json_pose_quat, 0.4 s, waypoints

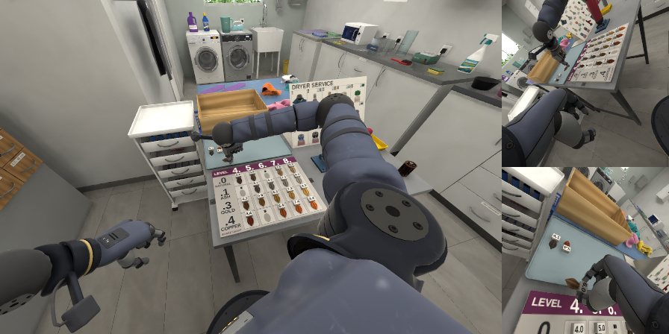R 551 -352 63, -1 0 -100, 67 -74 0, 9, tips 15 30 124, 16 65 125, 7 43 65, -10 41 58, -21 41 52. L 375 29 110, 2 -5 -100, -31 95 -5, 18, tips 15 -23 124, 15 -70 125, 6 -44 75, -10 -40 66, -22 -39 59. Base. Head -43 46. Camera 109 -55 553, 51 -47 -72, -68 -73 0
{"right": {"position": [0.551, -0.352, 0.063], "rotation": [0.001, 0.933, 0.360, -0.004], "gripper": 0.009, "thumb": [0.015, 0.030, 0.124], "index": [0.016, 0.065, 0.125], "middle": [0.007, 0.043, 0.065], "ring": [-0.010, 0.041, 0.058], "little": [-0.021, 0.041, 0.052]}, "left": {"position": [0.375, 0.029, 0.110], "rotation": [0.007, -0.156, 0.987, -0.024], "gripper": 0.018, "thumb": [0.015, -0.023, 0.124], "index": [0.015, -0.070, 0.125], "middle": [0.006, -0.044, 0.075], "ring": [-0.010, -0.040, 0.066], "little": [-0.022, -0.039, 0.059]}, "base": [0.000, 0.000, 0.000], "head": [-0.753, 0.805]}

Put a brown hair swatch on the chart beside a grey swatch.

{"right": {"position": [0.513, -0.378, 0.063], "rotation": [0.001, 0.796, 0.606, 0.000], "gripper": 0.000, "thumb": [0.016, 0.042, 0.121], "index": [0.017, 0.055, 0.122], "middle": [0.007, 0.045, 0.063], "ring": [-0.010, 0.043, 0.056], "little": [-0.021, 0.042, 0.051]}, "left": {"position": [0.374, 0.029, 0.110], "rotation": [0.007, -0.156, 0.988, -0.024], "thumb": [0.015, -0.024, 0.124], "middle": [0.006, -0.043, 0.074], "little": [-0.021, -0.039, 0.060]}}
